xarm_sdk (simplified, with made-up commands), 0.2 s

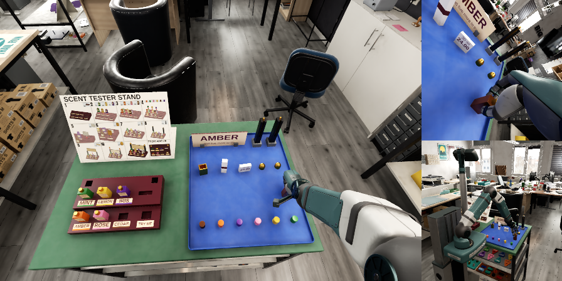R 258 544 57, 19 -2 -98, 10 99 0, 20, tips 15 29 125, 21 64 125, 4 64 125. Base. Head 87 53. Camera -56 248 776, 3 61 -80, 100 -5 0
arm.set_servo_cartesian([258.0, 544.1, 57.5, 180.0, 11.1, 174.0])
arm.set_gripper_position(175)
arm.move_thumb(15.2, 29.5, 124.7)
arm.move_index(21.1, 64.2, 125.5)
arm.move_middle(4.0, 64.3, 125.3)
base.move(0.0, 0.0, 0.0)
head.move(87.1, 52.7)

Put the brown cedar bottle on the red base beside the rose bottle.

arm.set_servo_cartesian([258.0, 544.1, 57.4, 179.9, 11.0, 174.1])
arm.set_gripper_position(21)
arm.move_thumb(17.2, 47.5, 118.7)
arm.move_index(20.1, 53.2, 121.5)
arm.move_middle(4.0, 60.3, 123.3)
